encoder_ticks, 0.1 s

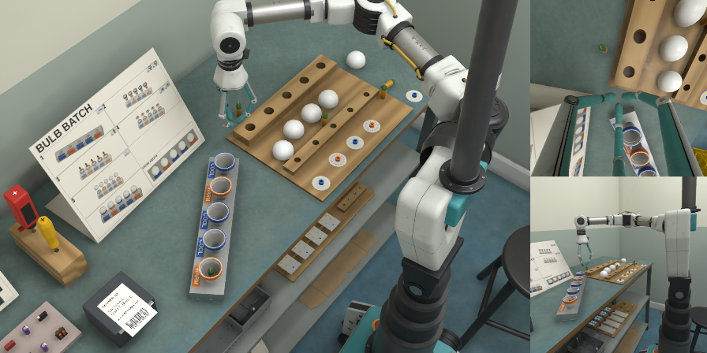R joints 102 29 -98 72 -82 88 63, 634 -95 100, -1 0 -100, -94 35 1, 13, tips 0 -13 200, 11 7 199, -11 7 199. Torso joints 292. Base. Camera -160 900 1488, 35 -50 -79, -82 -57 0
3213,2377,933,2872,1112,3050,2768,13,0,-13,200,11,7,199,-11,7,199,292,0,0,2048

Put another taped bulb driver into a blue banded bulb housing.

3209,2407,930,2798,1105,3056,2705,13,0,-12,200,11,7,199,-11,7,199,292,0,0,2048
